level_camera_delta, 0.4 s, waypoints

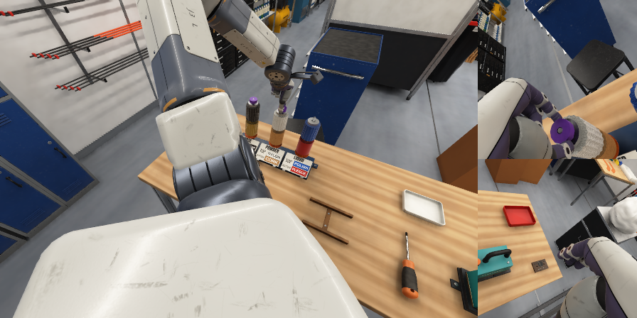R 576 194 -100, 0 100 0, 98 0 19, 96, tips 15 -12 123, 21 106 124, 4 106 125, -13 107 122, -28 104 102. L 162 413 607, 0 100 0, -39 0 -92, 15, tips 16 -26 124, 15 -67 125, 6 -45 62, -10 -43 56, -22 -42 51. Base. Head 79 49. Camera 649, 0 76 65, 100 0 0

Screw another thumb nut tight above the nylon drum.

R500500499 L500499500500478500511t500510500i500490500m500500503r500501503l500501502 B500500500 E499500
